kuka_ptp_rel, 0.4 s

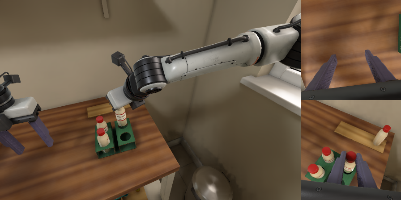R joints 110 31 -109 113 61 -56 72, 554 -34 1025, 62 27 -73, 39 -92 0, 24. L joints 103 45 -102 92 -81 87 -133, 501 246 968, 0 0 -100, 2 -100 0, 71. Torso joints 369. Base. Camera 152 -26 1350, 75 -24 -62, -31 -95 0

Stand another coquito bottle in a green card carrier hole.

R: PTP_REL {A1 -0.69, A2 0.09, A3 -0.19, A4 0.77, A5 -1.35, A6 -0.19, A7 1.07}
R: GRIP(0.0)
L: GRIP(70.1)
